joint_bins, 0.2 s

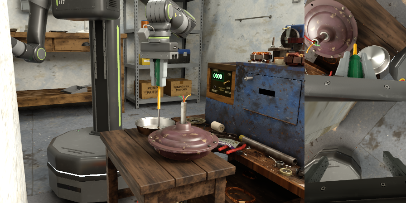R joints 8 3 107 3 -115 3, 424 -234 624, 0 0 -100, 0 -100 0, 110. L joints 7 51 88 51 -96 166, 429 520 661, 0 0 -100, -24 -97 0, 20. Torso joints 572. Camera 1217 816 778, -91 -36 -21, -37 93 0

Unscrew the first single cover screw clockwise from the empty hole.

128 128 128 128 128 128 255 127 130 131 131 128 127 1 128
